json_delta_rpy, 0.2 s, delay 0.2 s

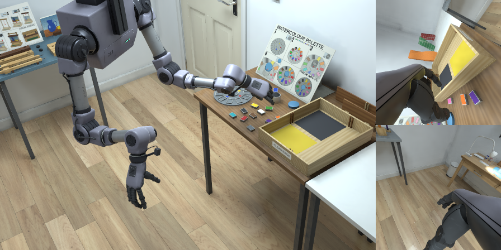R 439 -401 130, 25 23 -94, -2 -97 -24, 96, tips 15 -12 123, 26 105 124, 5 106 125, -16 106 122, -40 102 103. L 632 322 144, 22 55 -80, -97 21 -11, 33, tips 15 -13 124, 23 -80 125, 5 -43 74, -11 -40 66, -27 -38 60. Base. Camera 1190 -1264 1307, -43 67 -61, 87 48 -8

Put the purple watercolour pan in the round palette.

{"left": {"position": {"x": 2.6, "y": 2.5, "z": -17.9}}}
